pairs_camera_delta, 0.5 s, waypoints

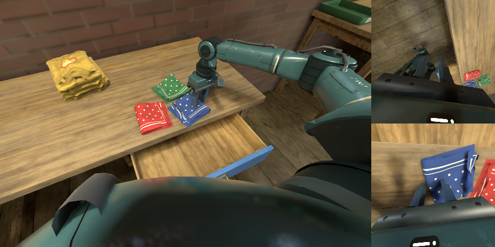R 51 -89 666, -13 70 71, -75 40 -52, 38. L -421 126 171, 2 55 84, 14 -83 54, 29. Base. Head -25 52. Camera 1306, 0 -62 -79

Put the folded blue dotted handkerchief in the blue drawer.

R: position x=-5 y=+4 z=-2 rotation rx=-0.2 ry=+0.2 rz=-0.1 grip=-15 | L: position x=+0 y=+0 z=+0 | base forward=+0 left=+0 turn_left=+0.0
